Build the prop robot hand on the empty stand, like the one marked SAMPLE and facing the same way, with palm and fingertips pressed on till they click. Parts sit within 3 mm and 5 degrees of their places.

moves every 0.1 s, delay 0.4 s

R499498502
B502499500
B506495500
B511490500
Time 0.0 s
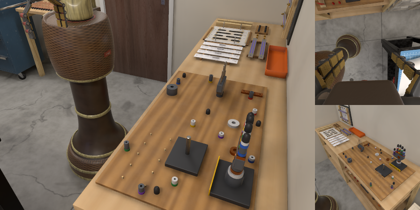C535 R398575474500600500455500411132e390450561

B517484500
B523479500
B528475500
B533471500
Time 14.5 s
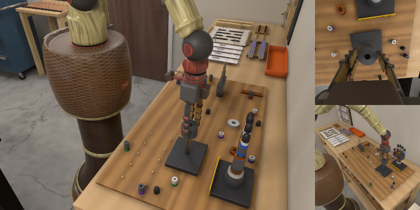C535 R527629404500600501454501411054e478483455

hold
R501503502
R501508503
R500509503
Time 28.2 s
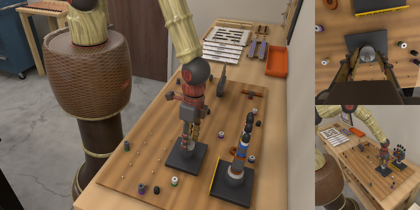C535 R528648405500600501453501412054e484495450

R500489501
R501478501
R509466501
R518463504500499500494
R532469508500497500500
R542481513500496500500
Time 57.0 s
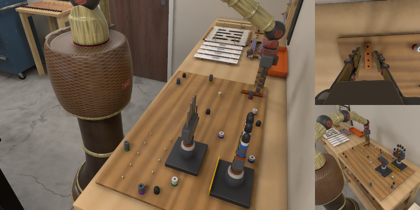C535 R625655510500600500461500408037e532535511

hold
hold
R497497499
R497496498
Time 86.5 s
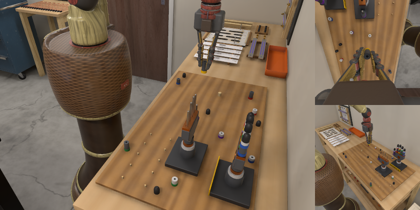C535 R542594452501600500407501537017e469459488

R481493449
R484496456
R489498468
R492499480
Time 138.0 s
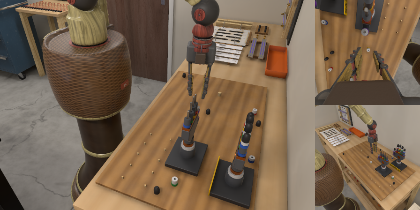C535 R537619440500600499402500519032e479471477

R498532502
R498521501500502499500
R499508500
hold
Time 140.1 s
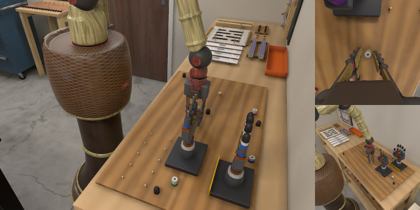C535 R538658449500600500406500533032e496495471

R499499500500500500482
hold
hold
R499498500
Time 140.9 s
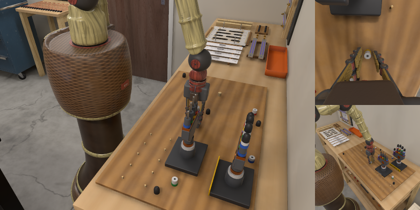C535 R538660449500600500405500533031e497497471

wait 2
R499486500
R499472500
R499456500
R497449499
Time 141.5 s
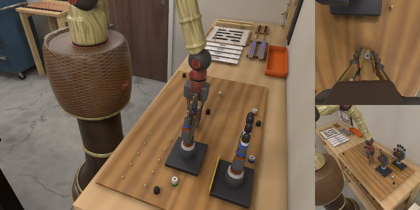C535 R538660449500600500405500533017e497497471

R498442494
R497441488
R495442481500501501500
R494444476
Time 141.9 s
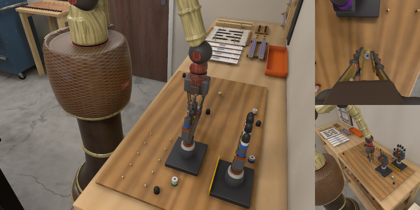C535 R538651449501600500405501533017e493489473

R493445473500502500500
R492446471501502500500
R491447469501502501500
R492449467500502501500
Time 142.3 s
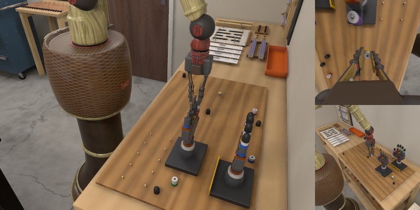C535 R537628445501600500406501533017e482474477

R491452463
R490457459500502500500
R489470458
R489484459500501501500
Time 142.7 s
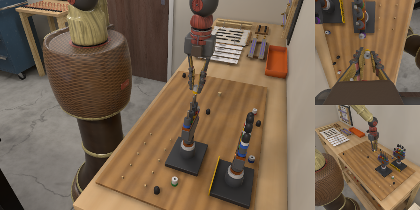C535 R534606434501600501406501535017e472464477

R492498469499501501500
R495504481
R497504492
hold
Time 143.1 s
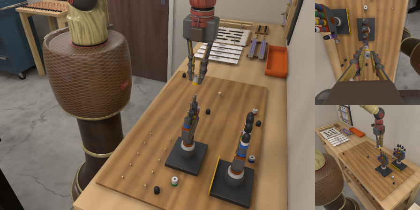C535 R531589418501600501407501538017e465460474

hold
hold
hold
R500499501
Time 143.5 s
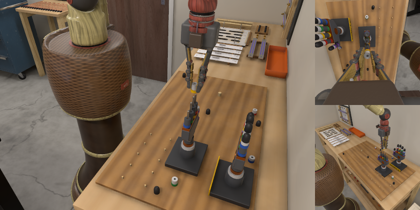C535 R529590408500600501408500538017e466463469

R500499502
R500499503
hold
hold
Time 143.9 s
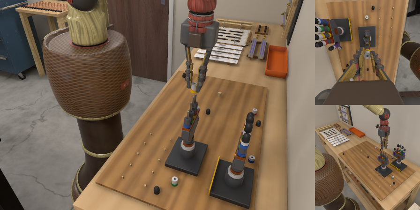C535 R528590408500600500408500538017e466463469

hold
R499503501
R499508501
R499510501
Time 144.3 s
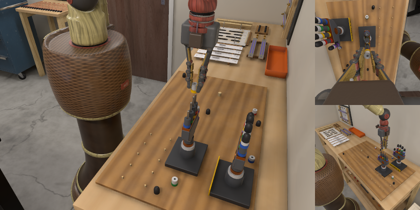C535 R529590408500600500408500538017e466463470

R500508501
R499505501
R499504501
R499504501
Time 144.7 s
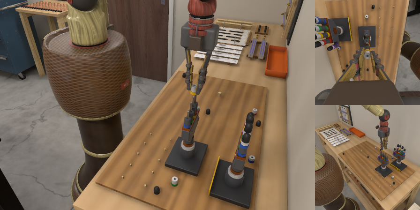C535 R529593409500600500408500538017e467463469

R499505501
hold
hold
hold
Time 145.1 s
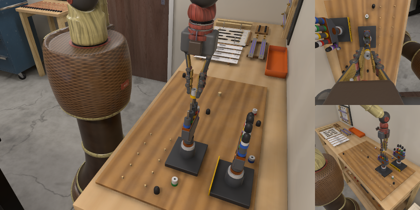C535 R529596408500600500408500538017e468465468

hold
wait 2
R499498501
hold
hold
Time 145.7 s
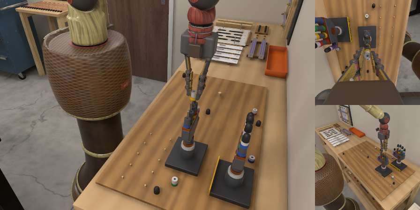C535 R529597408500600500408500538017e468465467

R498507501
R499516501
R499519501
R499513501500500500512
R499505501
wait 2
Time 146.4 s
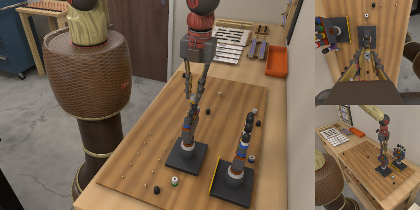C535 R529601408500600500408500538017e469467466

hold
hold
hold
hold
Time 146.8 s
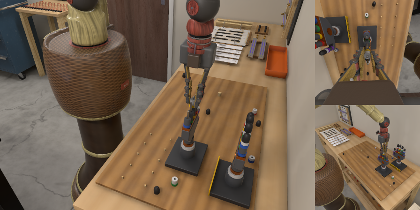C535 R529604408500600500408500538018e470468465

hold
hold
R498488500
R497478496500501500505
R492471483500504499500
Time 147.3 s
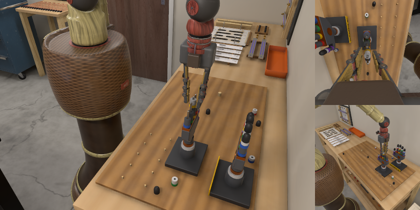C535 R529604408500600500408500538030e471468465

R486474470500508500500
R481490459500512500500
R480511456500515500500
R483530460500517500500
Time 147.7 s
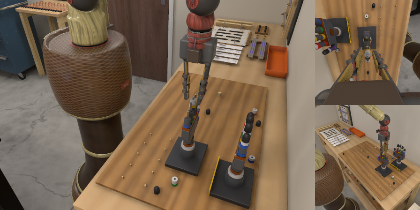C535 R528599407501600500408500539030e469467466

R486540467500518501500
R488547476499519501500
R489550482499518500500
R491552488499516500500
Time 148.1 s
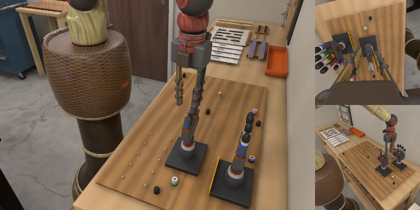C535 R521598390501600501417501555035e466468459

R492553490499514500500
R494554492498509500500
R496553494498505499500
R498549497
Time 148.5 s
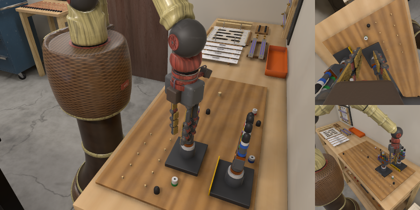C535 R517617380500600501433499574035e469480447

R498542500
R499530501499500500500
R499518502
R500507501
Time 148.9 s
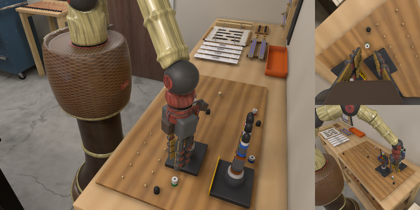C535 R515639376500600501443500582035e473494438

hold
R499499502
hold
hold
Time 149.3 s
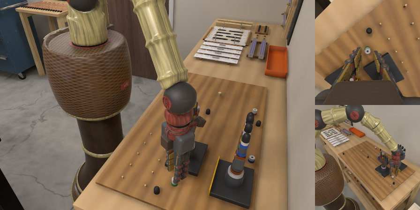C535 R515651375500600500443500582034e475504434

hold
R500505501
R500511501
R499516502
R500514501
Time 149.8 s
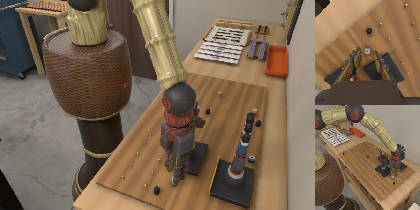C535 R515651375500600500443500582035e475504434

R499512502
R500506501
R499502502
hold
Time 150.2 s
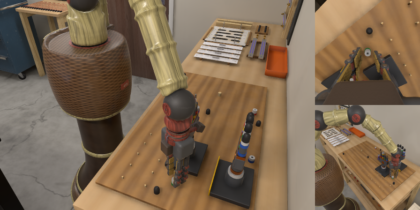C535 R515657375500600500443500582035e476508433

R499498502500500500480
hold
hold
hold
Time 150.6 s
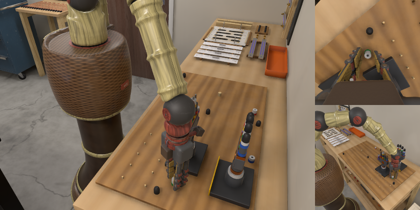C535 R515660375500600500443500582035e477510432

hold
hold
hold
hold
hold
